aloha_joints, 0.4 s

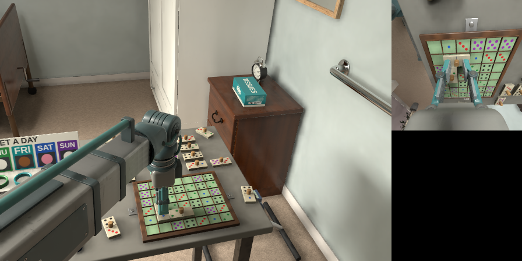R joints 68 84 58 76 0 -84 -128, 275 -546 845, 0 0 -100, 87 -49 0, 26. Torso joints 645. Base. Camera -230 -140 1485, 59 -60 -54, -69 -72 4
[1.179, 1.466, 0.058, 0.076, -0.003, -1.467, -2.239, 0.27, 0.645, 0.000, 0.000, 0.000]

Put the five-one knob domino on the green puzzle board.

[1.145, 1.509, 0.063, 0.081, -0.004, -1.510, -2.241, 0.27, 0.645, 0.000, 0.000, 0.000]
